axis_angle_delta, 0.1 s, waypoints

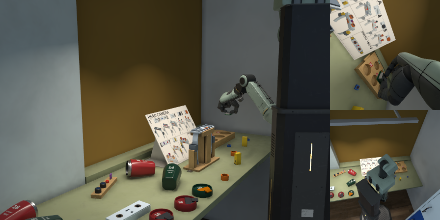R 499 225 1011, 48 -18 -86, 45 89 6, 9, tips 23 36 129, 24 73 131, 8 54 76, -13 52 68. Base. Camera -1406 485 1327, 99 6 -16, 6 -100 -1

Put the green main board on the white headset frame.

position: -6.0 4.8 0.6; rotation: -0.05 0.34 0.94 1.1; gripper: 0.0; thumb: 0.1 0.7 -0.3; index: 0.2 -0.8 -0.3; middle: 0.0 -0.1 0.1; ring: 0.0 0.0 0.0
base: 0.0 0.0 0.0
